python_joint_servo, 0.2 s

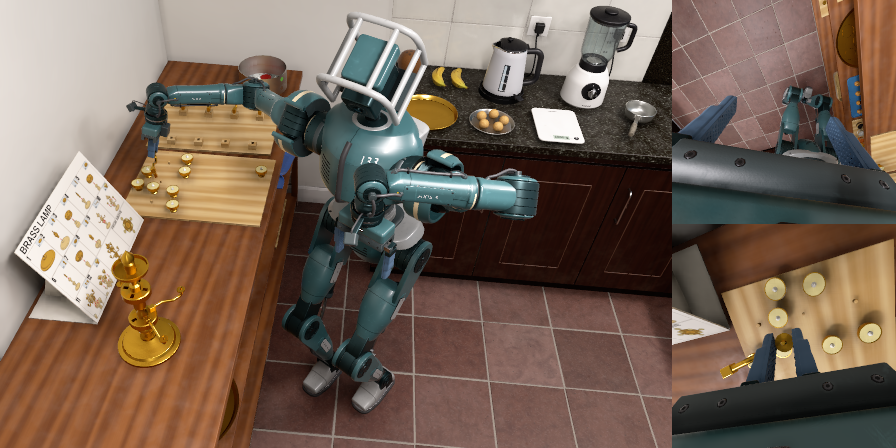R joints 122 122 -109 85 -108 85 25, 198 -714 163, 16 -13 -98, -86 -51 -8, 21. L joints 147 47 -120 105 129 -97 50, 383 230 442, 0 0 -100, 0 -100 0, 110. Torso joints 425. Base. Camera 1177 713 1407, -60 -42 -68, -61 79 4
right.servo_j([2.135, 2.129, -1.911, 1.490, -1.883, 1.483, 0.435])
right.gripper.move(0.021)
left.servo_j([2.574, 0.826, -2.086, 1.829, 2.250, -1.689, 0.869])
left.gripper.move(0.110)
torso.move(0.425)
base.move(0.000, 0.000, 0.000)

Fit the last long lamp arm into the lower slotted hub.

right.servo_j([2.137, 2.134, -1.909, 1.484, -1.879, 1.481, 0.425])
right.gripper.move(0.000)
left.servo_j([2.578, 0.823, -2.084, 1.834, 2.253, -1.689, 0.876])
base.move(0.011, 0.009, 0.037)
